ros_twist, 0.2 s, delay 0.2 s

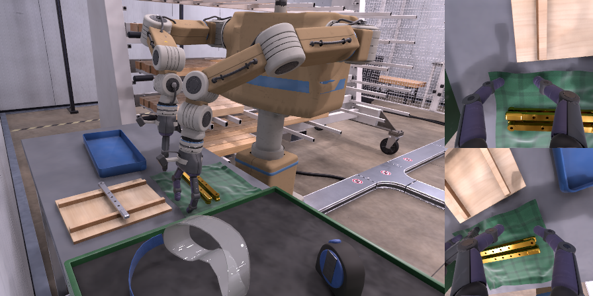R 429 -65 61, 13 9 -99, -59 -80 -14, 51, tips 0 -34 146, 0 34 147. L 477 89 16, 14 -2 -99, -17 -99 -1, 50, tips 0 34 146, 0 -33 147. Base. Camera 904 653 459, -66 -66 -37, -72 69 5

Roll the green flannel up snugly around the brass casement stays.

right_twist: {linear: {x: -0.052, y: 0.046, z: 0.009}, angular: {x: 0.37, y: 0.20, z: -1.07}}
right_gripper: {position: 0.053}
right_thumb: {thumb_x: 0.000, thumb_y: 0.000, thumb_z: 0.000}
right_index: {index_x: 0.000, index_y: 0.000, index_z: 0.000}
left_twist: {linear: {x: 0.000, y: -0.002, z: 0.000}, angular: {x: 0.00, y: 0.00, z: 0.00}}
left_gripper: {position: 0.052}
left_thumb: {thumb_x: 0.000, thumb_y: 0.000, thumb_z: 0.000}
left_index: {index_x: 0.000, index_y: 0.000, index_z: 0.000}
cmd_vel: {linear: {x: 0.000, y: 0.000}, angular: {z: 0.00}}
